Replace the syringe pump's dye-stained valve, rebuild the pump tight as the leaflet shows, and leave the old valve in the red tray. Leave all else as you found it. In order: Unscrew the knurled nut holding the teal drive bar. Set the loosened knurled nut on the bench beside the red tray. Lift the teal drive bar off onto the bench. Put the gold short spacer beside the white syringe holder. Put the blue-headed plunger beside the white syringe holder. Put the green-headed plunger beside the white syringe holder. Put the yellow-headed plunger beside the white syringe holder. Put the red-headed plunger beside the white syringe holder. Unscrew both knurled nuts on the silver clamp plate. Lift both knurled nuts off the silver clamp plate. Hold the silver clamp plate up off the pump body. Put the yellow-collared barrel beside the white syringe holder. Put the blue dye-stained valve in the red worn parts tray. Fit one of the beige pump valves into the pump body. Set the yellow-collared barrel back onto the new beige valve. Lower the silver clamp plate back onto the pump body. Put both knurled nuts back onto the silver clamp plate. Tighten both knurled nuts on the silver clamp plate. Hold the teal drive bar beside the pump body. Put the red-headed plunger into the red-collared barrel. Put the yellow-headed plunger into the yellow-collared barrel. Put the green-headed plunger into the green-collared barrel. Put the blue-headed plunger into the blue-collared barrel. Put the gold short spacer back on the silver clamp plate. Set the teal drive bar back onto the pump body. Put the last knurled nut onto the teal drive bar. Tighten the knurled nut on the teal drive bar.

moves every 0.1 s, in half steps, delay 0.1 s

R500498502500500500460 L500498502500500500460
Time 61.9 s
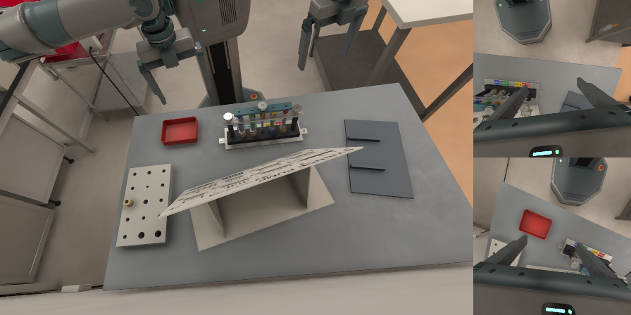C562 R452619369500600500595500531128e369564371 L555618390500600500595500532123e613563451

R504498501500508500460 L502498498500508500460
R510498499500522500460 L507498493500522500460
R520498499500546500460 L517496482500544500460
R533498496500572500460 L526494469500570500475
R543498494500596500488e541470496 L536494459500592500500
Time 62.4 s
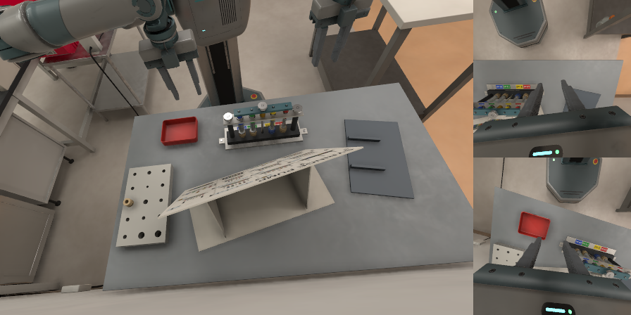C562 R456619368500600500600500503044e371562370 L558617386500600500600500504042e613564450

R550498491500610500500e547464496 L541494453500606500500
R552498489500616500500e549462497 L543494449498612500500
R552496489498620500500e551464497 L543492449498616500500
R552498491498620500500e553464499 L545492450498618500500
R552498491498620500500e554464501 L545494450498618500500
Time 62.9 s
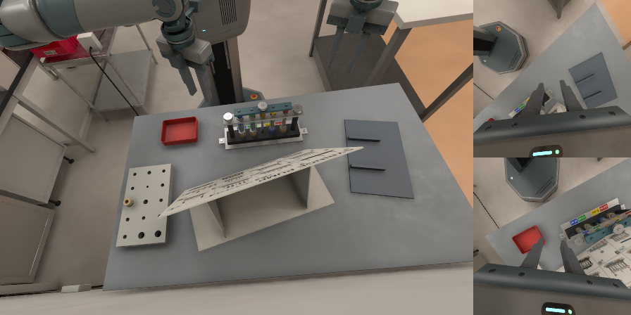C562 R467619365499600500570501428044e381554370 L567616375499600500572501431042e612569445

R554498491500620500500e554464501 L543492449498614500500e485498478
R554496489500622500500e556464504 L539494453498608498500e482486481
R554496489498622498500e556464506 L534492460498590498500e484486484
R552498491498622498500e555466508 L524494473498568498500
R552498491498620500500e557464510 L515494482498544500500
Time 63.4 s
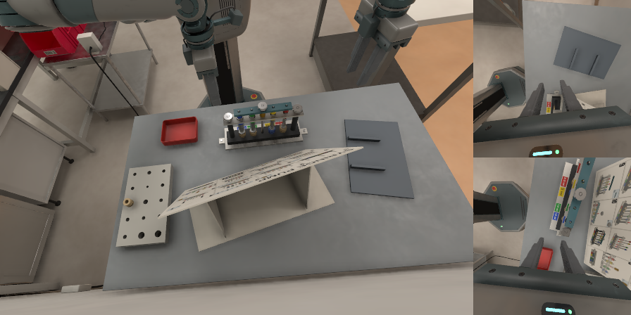C562 R478619363500600500490500400044e393546371 L575615367500600501515501401042e610569442

R552498491500620500500e561464510 L507496491498526500500
R554496491500620500500 L505498497
R552498489498620500500
R552498489498620500500
R552498489498622500500e566466521
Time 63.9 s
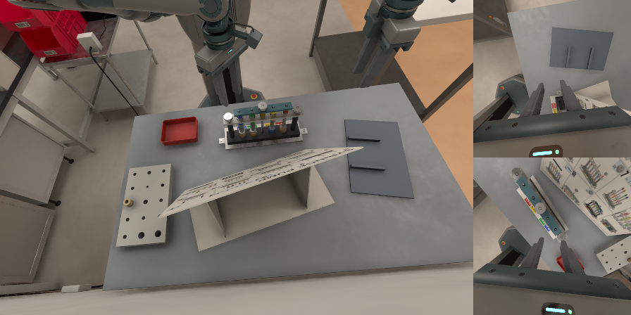C562 R488619361499600501424500436044e405539374 L576615366499600500507500400042e609569441

R552496489498622500500e567466523
R554496489498620500500e569466526
R552498489498620500500e571470526 L498496502
R552498489498620500500e573472528
R550498491498618500500e571476528
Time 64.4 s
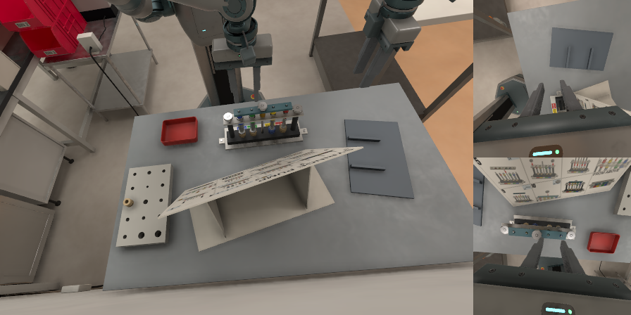C562 R500619358499600500401499516044e419531379 L576615366500600500507500400042e609569441

R548496490500612498500e571478528
R541498494500596498500e561484525
R531496494498574500500e550490519
R521498497498550500500e535496511
R510498497498530500500e522500505
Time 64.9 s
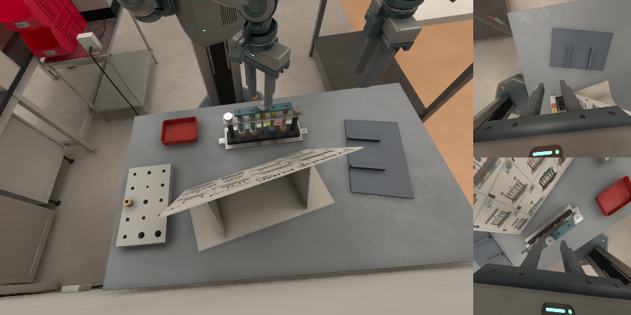C562 R508618356500600500431500572044e431527385 L576615366500600500507500400042e609569441

R504498501500516500500e512504502
hold
hold
hold
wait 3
R494498501 L495496503
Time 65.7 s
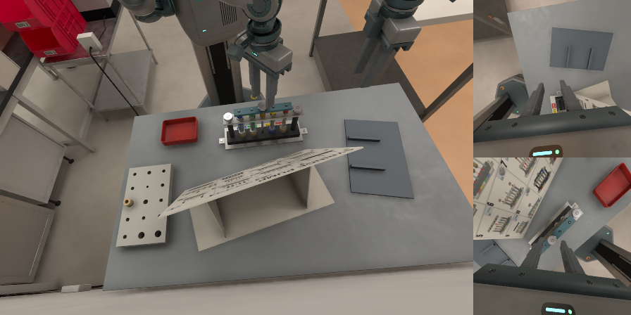C562 R509618356500600500436500577044e432527385 L576615366500600500507500400042e609569441

L494496503
hold
L496496501
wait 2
R498506502500500498500
R499516504
